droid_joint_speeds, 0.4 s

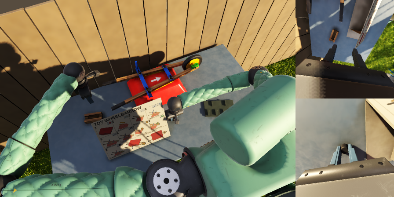R joints 51 30 -92 115 -130 85 86, 509 11 16, 0 0 -100, -1 100 0, 22. L joints 93 76 -91 120 91 -91 -45, 631 441 402, 0 0 -100, -100 -2 0, 50. Torso joints 792. Base. Camera -5 283 1303, 49 -11 -87, -35 -93 -8

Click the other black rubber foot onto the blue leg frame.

[0.10, 0.02, 0.05, 0.15, 0.12, 0.12, 0.06, 0.81, 0.00, 0.00, 0.00, 0.00, 0.00, 0.00, 0.00, 0.55, 0.001, 0.000, 0.000, 0.000]
